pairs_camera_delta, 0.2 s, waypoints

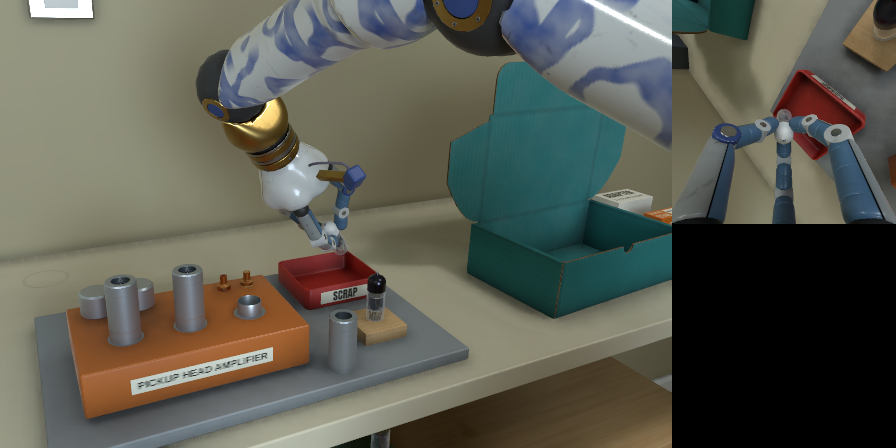R -9 7 812, 39 60 70, -76 64 -12, 15, tips 0 -16 146, 13 8 146, -14 8 146. Camera 1183, 3 -94 -34

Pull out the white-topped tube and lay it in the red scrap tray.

position x=+0 y=+1 z=+0 rotation rx=+0.3 ry=-0.2 rz=+0.0 grip=-14 thumb thumb_x=+0 thumb_y=+14 thumb_z=-7 index index_x=-18 index_y=-11 index_z=-11 middle middle_x=+17 middle_y=-10 middle_z=-10
